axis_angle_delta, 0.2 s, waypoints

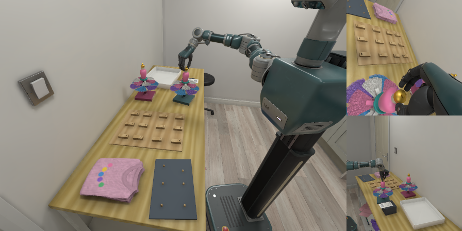R 318 -604 252, 1 -1 -100, 84 55 1, 30, tips 12 23 124, 24 68 125, 6 68 125, -10 40 66, -22 40 59. Base. Camera 526 435 634, -10 -79 -60, -99 11 2

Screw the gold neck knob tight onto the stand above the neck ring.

position: -1.2 1.3 0.1; rotation: 0.01 -0.01 1.00 6.0; gripper: 2.8; thumb: 0.3 0.2 0.0; index: 0.0 0.0 0.0; middle: 0.0 0.0 0.0; ring: 0.0 0.0 0.0; little: 0.0 0.0 0.0
base: 0.0 0.0 0.0
